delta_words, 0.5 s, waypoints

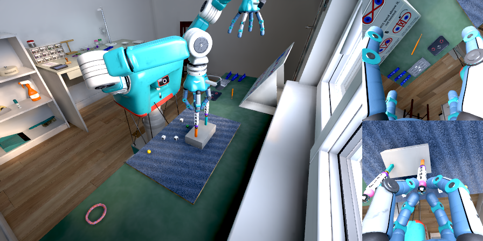R 40 323 509, 0 100 0, -100 0 -6, 19, tips 0 -16 123, 17 0 123, 0 16 123, -16 0 124. L 282 146 842, 0 100 0, -57 0 -82, 126, tips 0 73 123, 73 0 123, 0 -73 123, -73 0 123. Base. Camera 514, -3 60 80, 100 5 0

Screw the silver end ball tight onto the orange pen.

R near 2 ccw 61 close 1t500500500i500500500m500500500r501500500 L away 1 tipaway 0
